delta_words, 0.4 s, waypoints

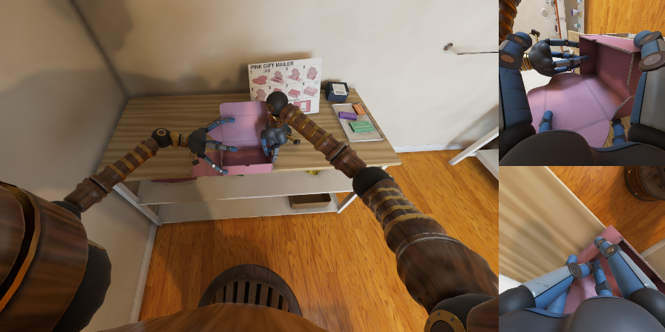R 128 733 600, 9 100 1, -100 9 -2, 0, tips 0 31 157, 36 12 190, -1 38 191, -33 3 190. L -92 678 582, 95 30 10, -14 68 -72, 195, tips 0 120 173, 117 0 174, 1 -118 174, -123 -4 171. Base. Head 8 55. Camera 1607, 0 82 57, 100 0 0

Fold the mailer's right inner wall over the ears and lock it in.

R right 6 down 4 near 6 cw 15 tipleft 5t500498500i517513500m484454479r500500500 L down 1 tipaway 0t500497501i499500500m499500500r504504502 B500500500 E501500
